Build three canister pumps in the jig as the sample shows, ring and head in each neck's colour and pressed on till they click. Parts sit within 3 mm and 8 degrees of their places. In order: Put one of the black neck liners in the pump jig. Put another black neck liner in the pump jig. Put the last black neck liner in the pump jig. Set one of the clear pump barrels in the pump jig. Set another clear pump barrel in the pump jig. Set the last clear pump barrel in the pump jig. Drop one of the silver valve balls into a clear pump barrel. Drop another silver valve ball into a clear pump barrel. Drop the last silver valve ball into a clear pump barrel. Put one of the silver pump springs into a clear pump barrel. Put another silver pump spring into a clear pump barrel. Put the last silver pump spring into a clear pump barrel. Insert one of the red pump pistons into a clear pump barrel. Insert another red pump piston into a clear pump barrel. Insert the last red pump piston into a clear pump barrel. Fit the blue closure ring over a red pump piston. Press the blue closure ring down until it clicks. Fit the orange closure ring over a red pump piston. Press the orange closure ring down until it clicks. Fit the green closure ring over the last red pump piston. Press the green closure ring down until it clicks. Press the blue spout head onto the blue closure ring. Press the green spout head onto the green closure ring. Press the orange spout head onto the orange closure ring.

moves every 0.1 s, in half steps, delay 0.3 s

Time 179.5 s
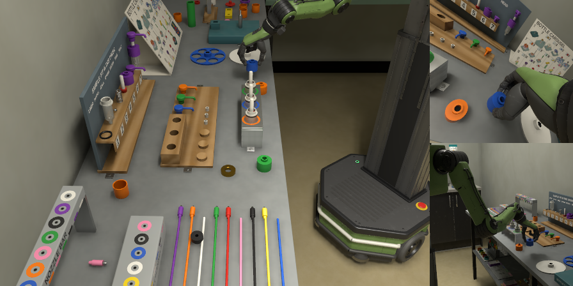C538 R531690620500600500402500518037t515520624i523572626m506573625r490541557e613647661

R491450392500462500500
R491454390500462500500
R490454389500460500500
R490452389500462500500
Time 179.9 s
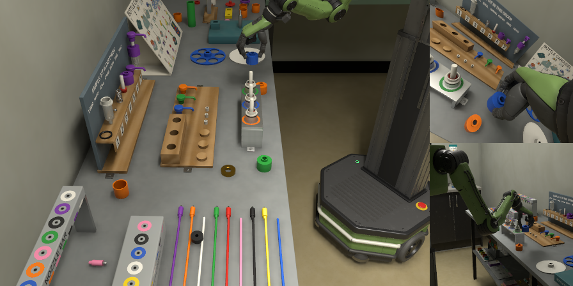C538 R529672601499600500400499500037t515520624i523572626m506573625r490543556e607650646

R492454390500462500500
R492458388500464500500
R491472386500464500500
R491490390500466500500
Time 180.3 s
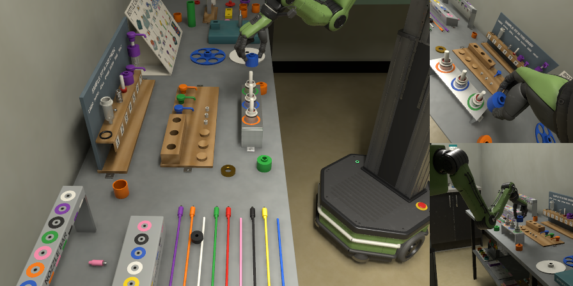C538 R527662578500600500404500472037t515520624i523572626m506573625r490543556e602649625

R495520419500476500500
R498542455498488501500
R500536485498496501500
R501516497
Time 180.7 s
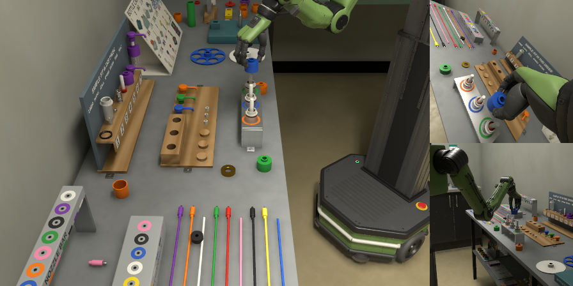C538 R525656556500600500414500449037t515521624i523572626m506573625r490543556e598642606

hold
hold
R501512497501498502500
R501526497503496501500
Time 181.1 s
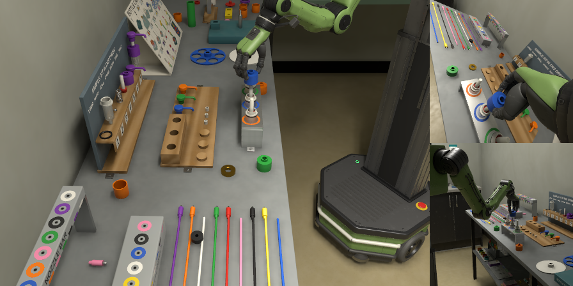C538 R525662550500600500417500444037t515521624i523572626m506573625r490543556e599642603

R502538499
R500542500
R502542499
R500536500
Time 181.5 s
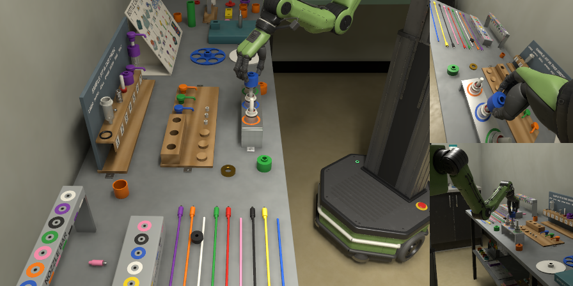C538 R525665549500600501418500443037t515521624i523572626m506573625r490543556e600643603

R500532500
R500532500
R500534500
R500532500
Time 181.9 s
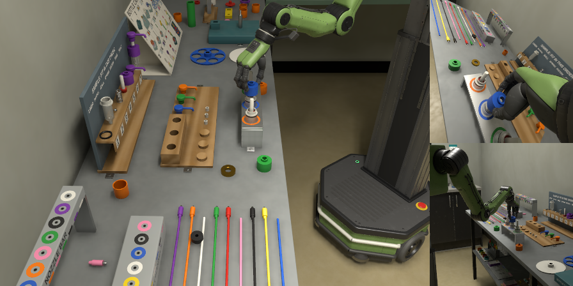C538 R525673549500600501418500442037t515521624i523572626m506573625r490543556e601644605

R500522500
hold
Rt500517497m501492498
hold
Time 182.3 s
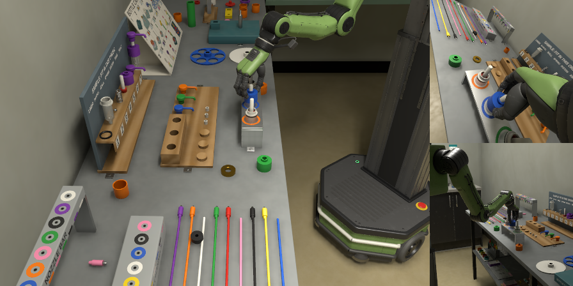C538 R525680549500600501418500442037t515521624i523572626m506573625r490543556e603645605

Rt500513498i499493499m500494499
Rt500504499i500498499m499498499
R500498500t501499500i500501500m499501500
Rt501498500i500502500m500502500
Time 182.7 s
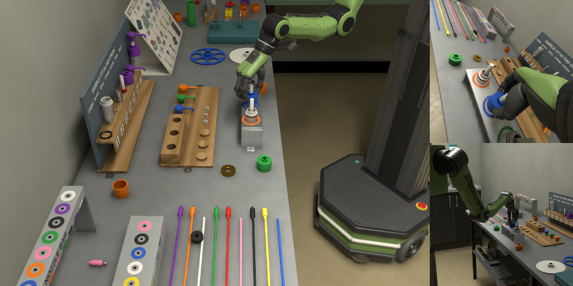C538 R525681549500600501418500442037t515520624i523572626m507573625r490543556e603645606

Rt501497500i500504500m500503500
Rt500496500i500505500m500504500
Ri500505500r500498504
Ri500503500r500499505
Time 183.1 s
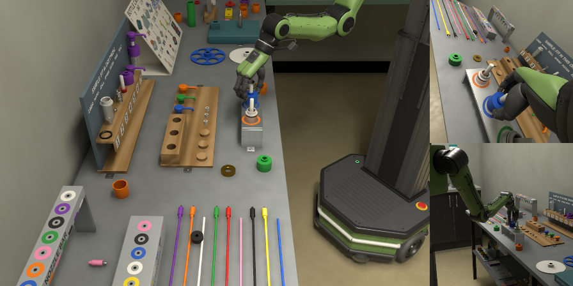C538 R525681549500600501418500442041t515518625i523573626m506574625r490543556e603645606

Ri500501500m500501500r500500506
Rr500499506
R500496500r500499505
R500488500
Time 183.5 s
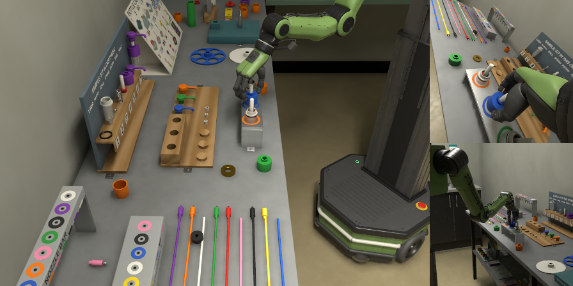C538 R525681549499600501418500442048t515515625i523578626m506578625r490541558e603645606

R502480499
R503478501500502500500
R503480503497504499500
R502488504
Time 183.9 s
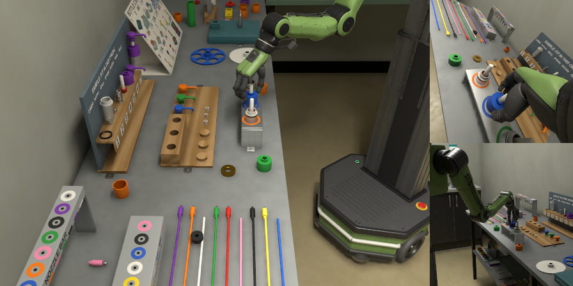C538 R525680549500600501418500442049t515514625i524579626m506579625r490541565e603645605

hold
R500500500
Rt500505500i500496500m500496500
Rt500512500i500488500m500488500
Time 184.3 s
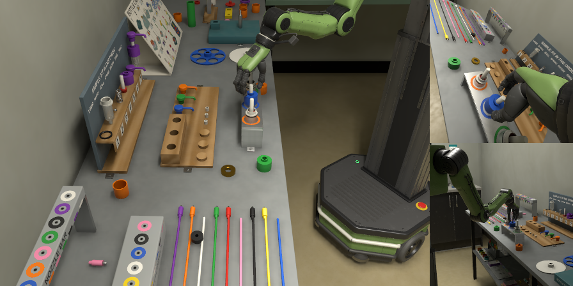C538 R525676550500600500417500444049t515514625i524579626m506579625r490541566e603645606

Rt500512500i500488500m500488500
Rt500506499i500497499m500497499
Rt502521494i499490497m500491496r500500498
Rt500502500i500498500m500498500r500500501
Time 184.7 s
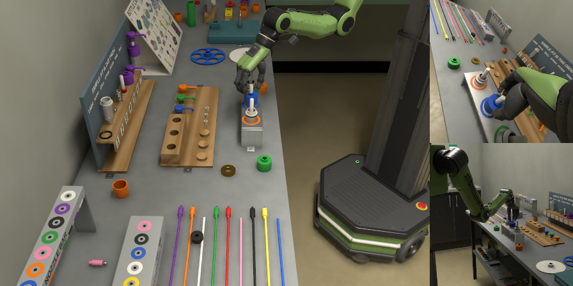C538 R525676550500600500417500444035t515521625i524572626m506571626r490541566e602645606

Rt501515495i499490498m500490497r500500499
Rt499492502i501502501m500502502r500500501
R500502500
R500510500
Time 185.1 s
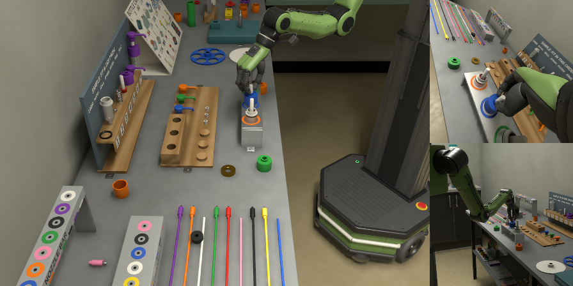C538 R525676550500600500417500444013t516536622i523564624m506564623r490541565e602645606

R500520500i500502501
R501524502t500499501
R501524502
R504534505
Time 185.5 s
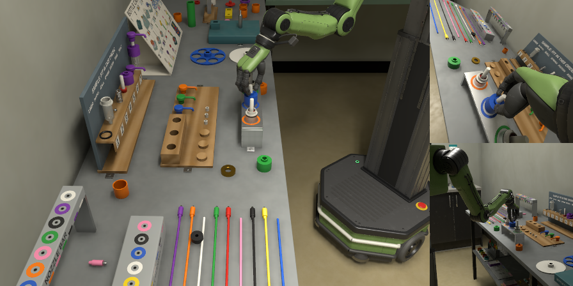C538 R525677550500600500417500444022t515529624i524565625m506565625r490541566e603645606

R505542506
R505550506m501502501
R505558506i500502501
R505560506
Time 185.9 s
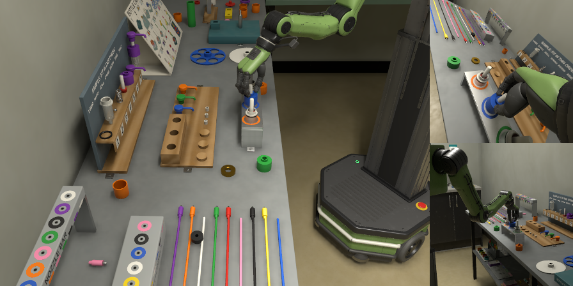C538 R525679549498600498417497444022t515528624i524565625m506565625r490541566e603645606

hold
Rm501503501
Ri501503501
R503556507t501495500i501508501m500508501
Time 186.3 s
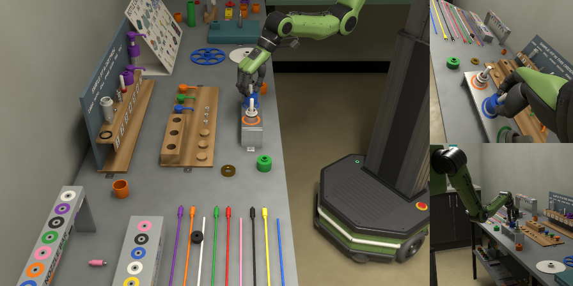C538 R525679550496600497417496444022t514528624i523565625m506565625r490541566e603645606

R502536505t501492500i501512501m500511501
R499512503t501491501i501513502m500512502
R498486501t501490501i501513502m500511502
R497462499t500497500m500509502
R497444499t500501500i499500500m500502501
R500444500i499495499m500496499
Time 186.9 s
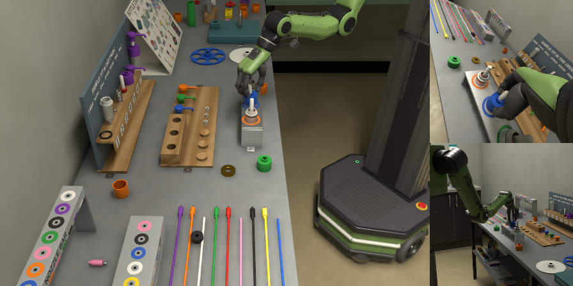C538 R525678550499600499417499444037t515521624i524572625m507573625r490541566e603646606

R501466502t500502500i500494499m500494499
hold
R500500500i500498500
hold
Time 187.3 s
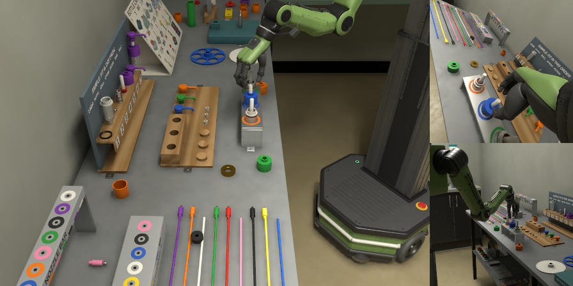C538 R525669550500600500417500444040t515520624i523575626m507576626r490541566e601644605

R502498504500502500500t500495500i500505500m500505500
R504494529500508500500t500492500i500509500m500508500
R506486558500516500500
R510480585500524500500i500504500
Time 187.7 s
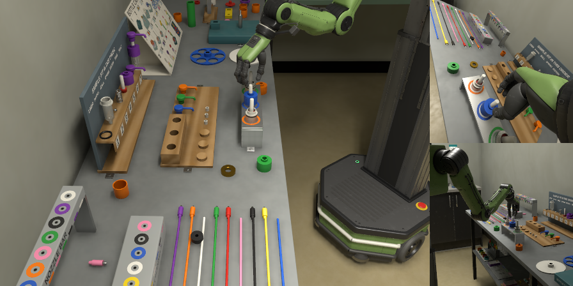C538 R525668550500600500417500444037t515521624i524572625m507573625r490541566e601644604

R511474604500532500500
R512474611500536500500
R511474609502538499500
R511476604502538499500
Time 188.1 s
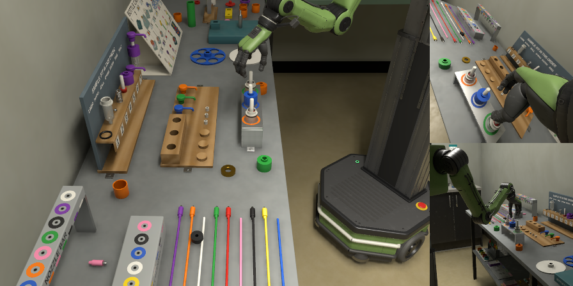C538 R527665563500600500411500455052t515513624i524581625m507581625r490541566e602646611

R510482596502538499500
R509496579500532500500
R507508560500524500500
R504510533502514499500
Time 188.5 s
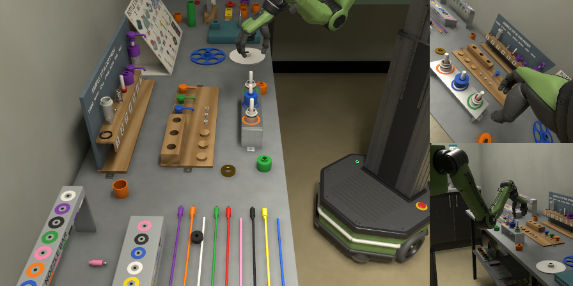C538 R529660584500600499402499480052t515513624i524581625m507581625r490541566e602649628

hold
hold
hold
B500500501
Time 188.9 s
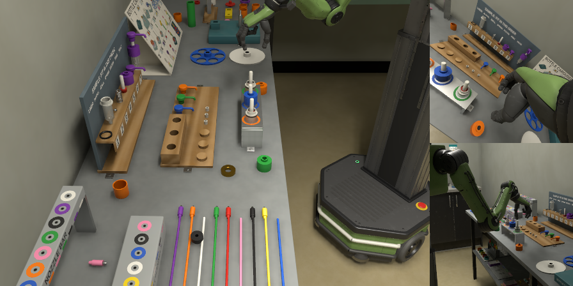C538 R530661595500600499400500495052t515513624i524581625m507581625r490541566e603649639

B503500511
R500500500 B507500528
B512500547
R497502493 B515501559
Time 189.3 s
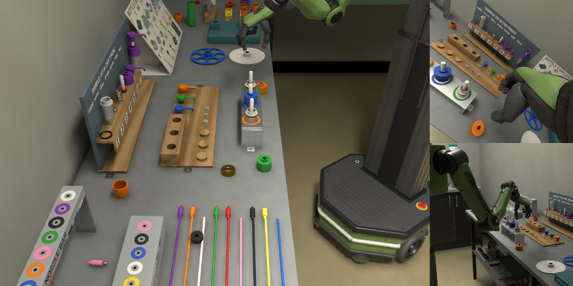C538 R530661595500600500400500495052t515513624i524581625m507581625r490541566e603649639

R498502495500498500500 B516501563
B515501558
R503500501500500500500 B512501545
B507500528
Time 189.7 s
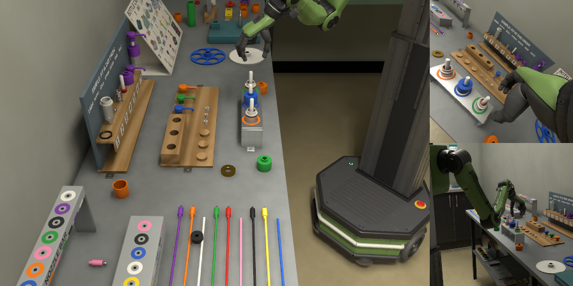C538 R529661576500600500401500484052t515513624i524581625m507581625r490541566e596649628

R502498504
hold
hold
hold
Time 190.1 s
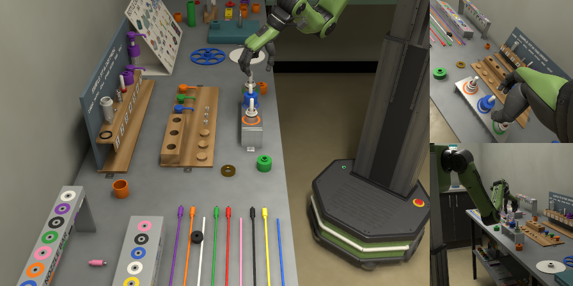C538 R530661552500600500405500470052t515513624i524581625m507581625r490541566e590649614

hold
hold
hold
hold
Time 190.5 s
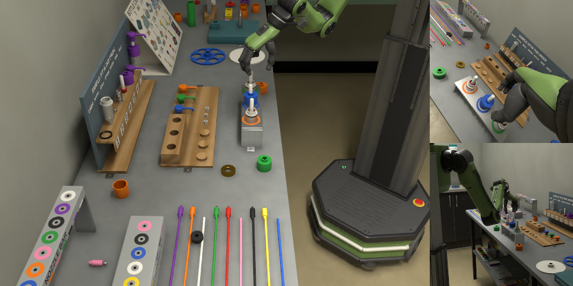C538 R530661553500600500405500470052t515513624i524581625m507581625r490541566e590649614

R504504524500508500500
R509510549500518500500
R514516575500528500500
R516516585500532500500
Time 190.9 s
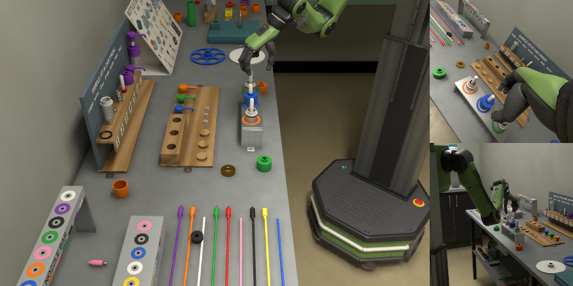C538 R530661553500600500405500470052t515513624i524581625m507581625r490541566e590649614

R515516588500534500500
R514516581500534500500
R513518578500534500500
R514520575502534499500
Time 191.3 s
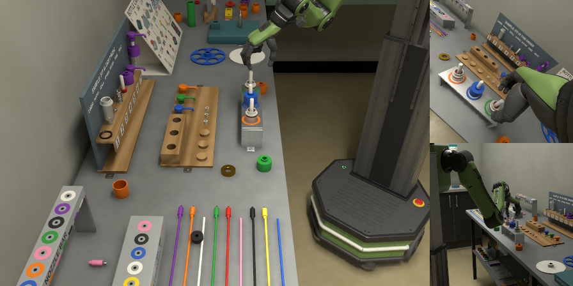C538 R533664568500600499401500490052t515513624i524581625m507581625r490541566e591648627

R514530577502534499500
R515544579501530502500
R513564573
R512578561500502500500
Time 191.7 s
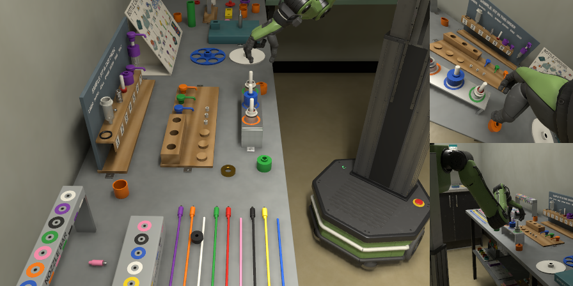C538 R536668584500600500401500514052t515513624i524581625m507581625r490541566e592644643

R508584542501486497500
R502582525501474497500
R499570513500470500500
R501554506500474500500
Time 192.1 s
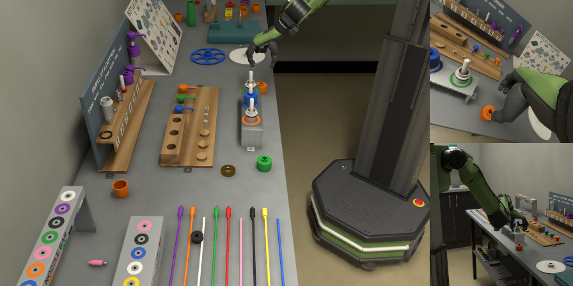C538 R539682598499600500403499523052t515513624i524581625m507581625r490541566e596639658

R501530502500484500500
hold
hold
hold
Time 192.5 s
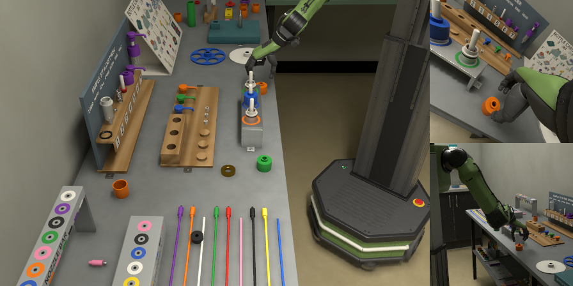C538 R539695601500600500400500504052t515513624i524581625m507581625r490541566e601637664

R502520499498490501500
R504538498498482501500
R504542498500482500500
R502530499500486500500
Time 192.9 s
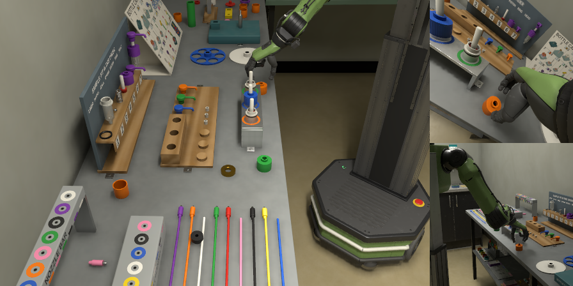C538 R539695601500600500400500503053t515513624i524581625m507581625r490541566e602637664

R500516500
R500506500
hold
Rt500505500i500496500m500496500
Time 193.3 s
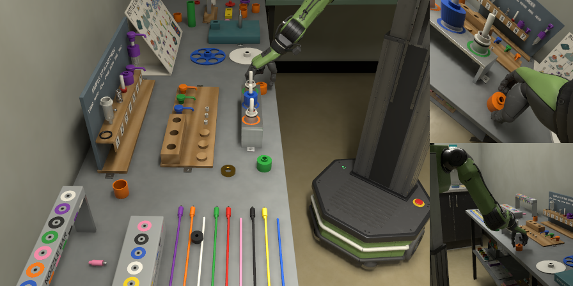C538 R539703601500600500400500491053t515513624i524581625m507581625r490541566e604638664

Rt500506500i500495500m500495500
Ri500495500m500495500
Rt500504500i500495500m500495500
Rt499504500i500495500m500495500
Ri500495500m500498500
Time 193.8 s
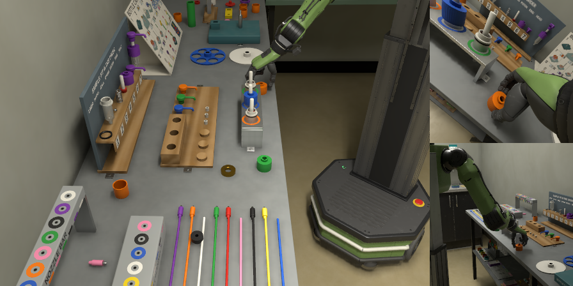C538 R539703601500600500400500491049t515515624i524579625m507579625r490541566e604638664

Rt499500500i500499500
Rt501507499i499498500m500497499
Rt502514498i499495499m499493498r500500497
Rt502518496i499492498m499491497
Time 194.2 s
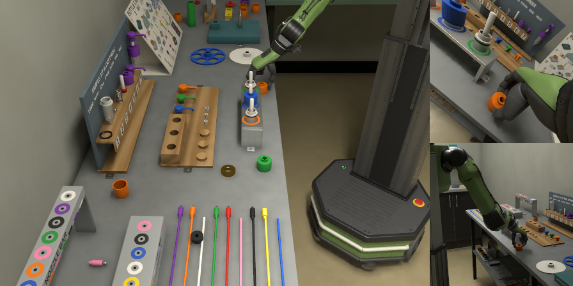C538 R539703600500600500400500491040t515519625i524573626m507574626r490541566e604638664

Rr500500497
Rt501518496i499491498m500490497r500500497
hold
Rr500500497
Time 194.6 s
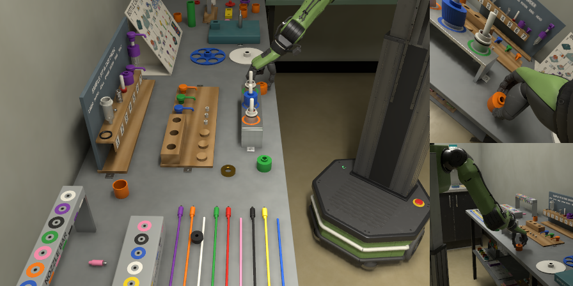C538 R539703600500600500400500491037t515521624i524572625m506573625r490541563e604638664

Rr500500497
R500496500
R500474500500510500500m500491498r500501497
R499446498500522500500
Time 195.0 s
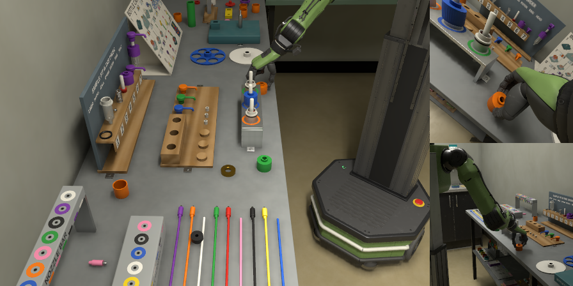C538 R539703600500600500400500491037t515521624i524572625m506573625r490541561e604638664

R499424492500530500500
R498412486501534502500r500501499
R497404477501536502500
R493400466501530502500
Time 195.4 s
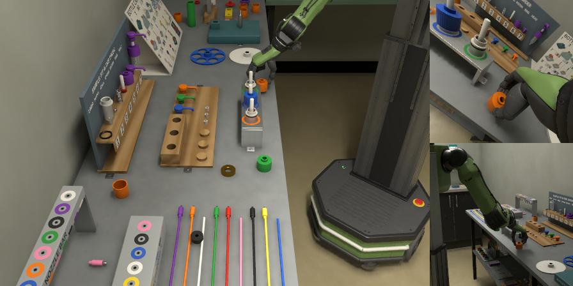C538 R539700601500600499400500495037t515521624i524572625m506573625r490541557e603637664

R490404448502516499500
R484410435501502497500
R481428423501484497500
R482444416499470498500
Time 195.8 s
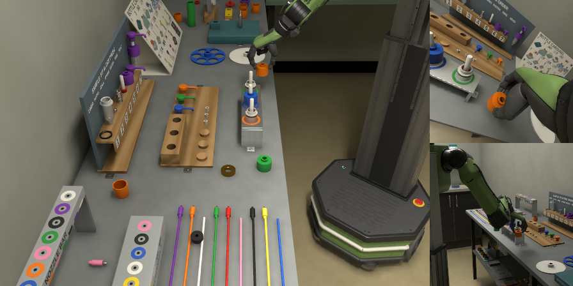C538 R538682597499600499402499519036t515521624i524572625m506573625r490542556e596639658

R483458413500464500500
R481464414500462500500
R482466410500462500500
R480464402500462500500
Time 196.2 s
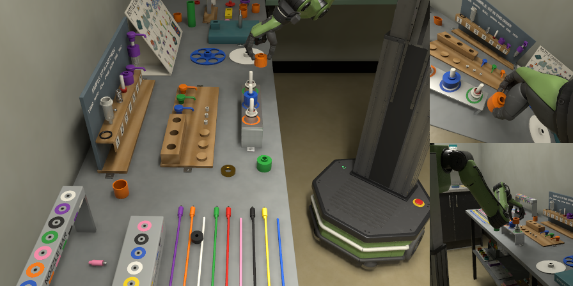C538 R535664581500600500401500513036t515521624i524572625m506573625r490542556e590645640

R479462398500462500500
R478462396498462501500
R479468393498462501500
R479480393498464501500
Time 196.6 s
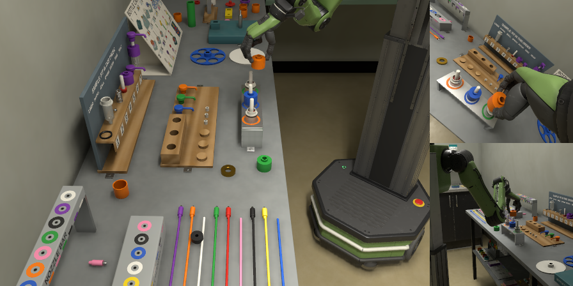C538 R531656562500600500401500486036t515521624i524572625m506573625r490542556e587647620

R480512402500468500500
R482546416500474500500
R490564448498482501500
R497562477
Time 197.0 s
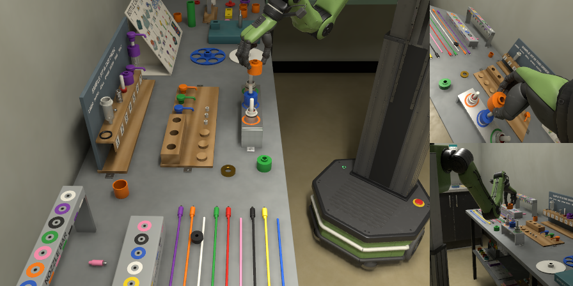C538 R527650543500600500407500463036t515521624i524572625m506573625r490542556e584644599

R500542496498498501500
hold
hold
hold
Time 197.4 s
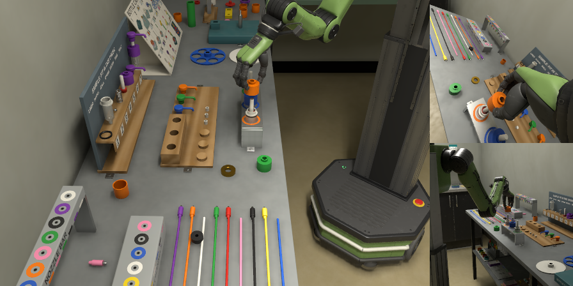C538 R524660528500600500414500448036t515521624i524572625m506573625r490542556e587644592

R501512502501502497500
R501524502502504495500
R501538502
R500542500
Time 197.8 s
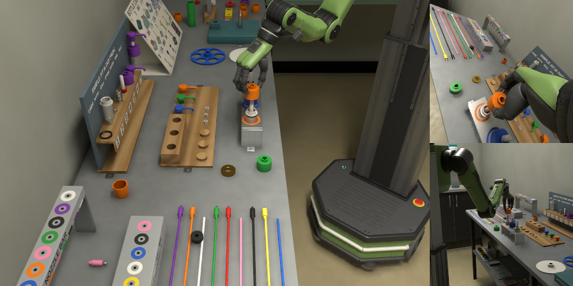C538 R524662528500600500415500448036t515521624i524572625m506573625r490542556e588644593

R500542500500498500500
R502534499
R499532498
R499534498
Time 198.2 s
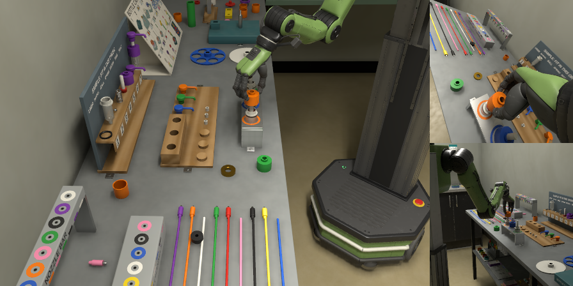C538 R524668529503600500414503449036t515521624i524572625m506573625r490542556e589645593

R499536498500498500500
R502534499
R500520500
R500506500
